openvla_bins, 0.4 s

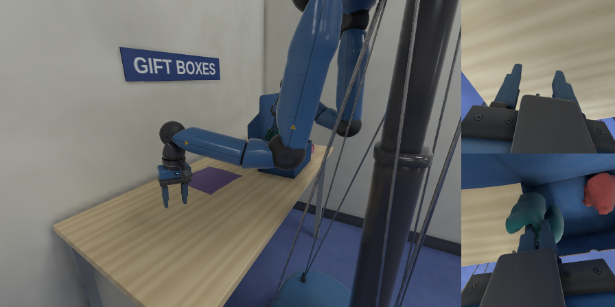R 228 -125 1096, -18 88 45, 56 -28 78, 10. L -179 153 695, -6 94 34, 90 -10 42, 48. Base. Camera 471, -4 -95 -31

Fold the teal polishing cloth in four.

91 147 74 128 128 128 15 128 128 128 128 128 128 131 128 128 128
